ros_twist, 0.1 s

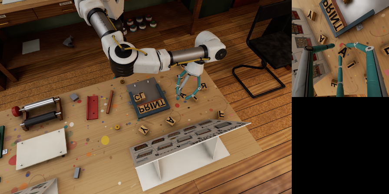R 538 -294 70, -13 -39 -91, 25 88 -41, 47, tips 0 -29 200, 26 14 200, -26 14 199. Base. Camera 597 -818 839, -24 49 -84, 91 40 -3

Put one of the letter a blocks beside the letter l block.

twist: {linear: {x: -0.077, y: -0.022, z: -0.004}, angular: {x: 0.58, y: 0.26, z: 1.54}}
gripper: {position: 0.032}
thumb: {thumb_x: 0.000, thumb_y: 0.000, thumb_z: 0.000}
index: {index_x: 0.000, index_y: 0.000, index_z: 0.000}
middle: {middle_x: 0.000, middle_y: 0.000, middle_z: 0.000}
cmd_vel: {linear: {x: 0.000, y: 0.000}, angular: {z: 0.00}}
